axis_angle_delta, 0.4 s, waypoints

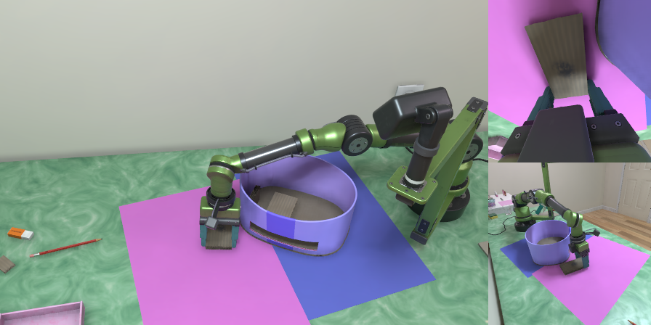R 371 504 19, -6 13 -99, -80 -60 -4, 65. Camera -122 1076 971, 44 -60 -67, -79 -61 2

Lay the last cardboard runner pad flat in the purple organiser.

position: 2.1 -1.8 5.4; rotation: 0.21 -0.94 -0.26 0.2; gripper: 6.3
